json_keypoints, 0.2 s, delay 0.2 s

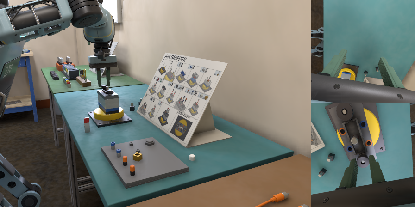R 445 77 142, 0 0 -100, -100 -10 0, 25. L 441 362 304, 0 0 -100, 99 17 0, 68. Base. Camera 359 -1083 381, 25 93 -28, 96 -27 -1
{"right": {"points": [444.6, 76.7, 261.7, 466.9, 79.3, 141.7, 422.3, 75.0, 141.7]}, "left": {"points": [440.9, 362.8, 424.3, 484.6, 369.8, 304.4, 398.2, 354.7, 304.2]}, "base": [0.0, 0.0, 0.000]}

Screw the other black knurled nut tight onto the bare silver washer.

{"right": {"points": [444.3, 75.8, 260.7, 473.9, 79.4, 140.7, 414.5, 73.0, 140.7]}, "left": {"points": [441.1, 362.5, 424.6, 484.6, 369.4, 304.6, 398.1, 354.4, 304.5]}, "base": [0.1, -0.2, 0.000]}
